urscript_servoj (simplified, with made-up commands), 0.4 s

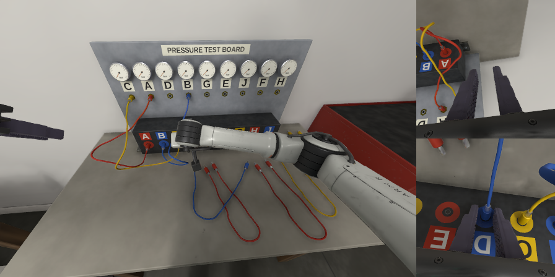R joints 73 9 -82 90 -146 87 -101, 585 25 68, 64 1 -76, -1 100 0, 26. L joints 117 90 -87 131 -97 82 -139, 442 370 264, 64 -1 -77, 0 100 0, 26. Torso joints 361. Base. Head -4 42. Camera 153 -6 486, 74 -5 -67, -7 -100 0
right: servoj([1.2688, 0.1521, -1.4328, 1.5770, -2.5561, 1.5161, -1.7675])
right: rq_move(203)
left: servoj([2.0338, 1.5711, -1.5219, 2.2817, -1.6875, 1.4285, -2.4242])
left: rq_move(203)
set_torso([0.361])
set_base([0.000, 0.000, 0.0000])
set_head([-0.0691, 0.7330])

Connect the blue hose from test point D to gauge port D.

right: servoj([1.2735, 0.1515, -1.4331, 1.5969, -2.5570, 1.5355, -1.7542])
set_base([0.000, 0.000, 0.0001])
set_head([-0.0708, 0.7329])
